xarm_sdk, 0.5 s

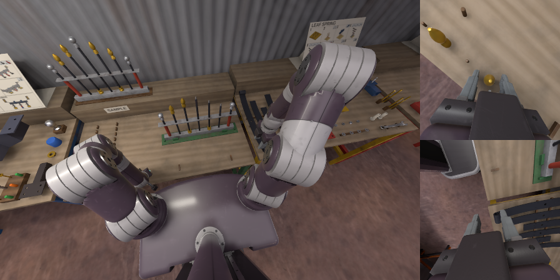R 289 -321 275, -1 0 -100, 100 -2 -1, 46. L 322 341 36, 45 28 -85, 52 -86 -1, 48. Base. Camera 7 -12 903, 47 -9 -87, -19 -98 0
right.set_servo_cartesian([289.1, -320.9, 275.5, -179.5, 0.0, 89.0])
right.set_gripper_position(415)
left.set_servo_cartesian([321.8, 340.6, 35.6, -179.6, -31.6, 30.9])
left.set_gripper_position(437)
base.move(0.0, 0.0, 0.0)

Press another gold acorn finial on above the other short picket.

right.set_servo_cartesian([288.9, -321.1, 275.5, -179.5, 0.0, 89.0])
left.set_servo_cartesian([324.4, 342.4, 27.7, -179.6, -31.6, 30.9])
left.set_gripper_position(75)
base.move(-0.2, -0.1, 0.0)
